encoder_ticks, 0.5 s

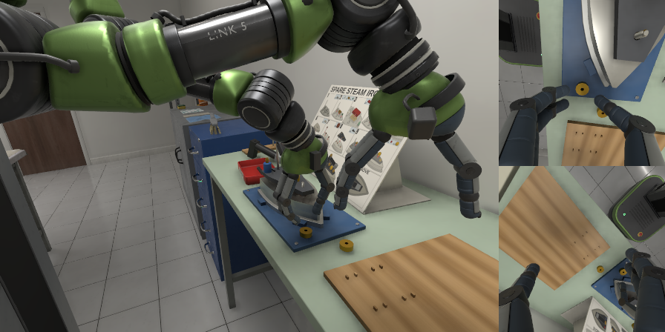R joints 11 0 102 -20 -67 -149, 507 -342 173, 0 0 -100, -76 65 0, 126, tips 0 -73 145, 12 71 147, -12 72 147. L joints -49 22 55 -37 -54 -115, 484 -156 69, 0 0 -100, 100 0 0, 36, tips 0 27 145, 12 -26 146, -12 -26 147. Torso joints 820. Base. Camera 235 -558 344, 31 89 -35, 93 -35 -8
2178,2045,3206,1823,1290,355,126,0,-73,145,12,71,147,-12,72,147,1494,2299,2670,1627,1436,740,36,0,27,145,12,-26,146,-12,-26,147,820,0,0,2048

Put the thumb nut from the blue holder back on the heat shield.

2178,2045,3206,1823,1290,355,126,0,-73,145,12,71,147,-12,71,147,1498,2353,2506,1577,1522,823,36,0,27,145,12,-25,146,-12,-26,147,820,0,0,2048
